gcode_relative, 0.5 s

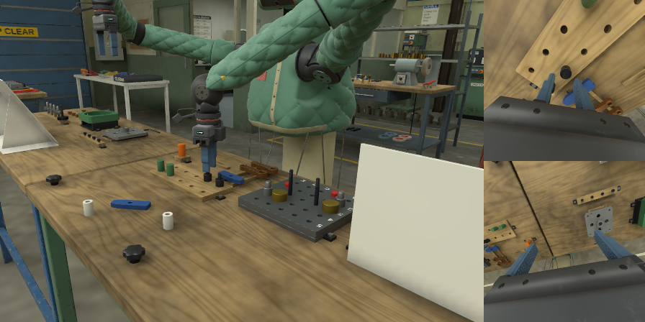R 737 -230 362, 0 0 -100, 0 -100 0, 110. L 677 299 65, 0 1 -100, -84 -55 0, 36. Base. Camera 1213 1074 382, -62 -73 -31, -77 64 1

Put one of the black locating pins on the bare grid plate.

T1 G91 G1 X-0.8 Y0.8 Z0.6
T2 G91 G1 X2.3 Y-3.7 Z-23.0
M100 (base) 0.1 -0.1 0.0
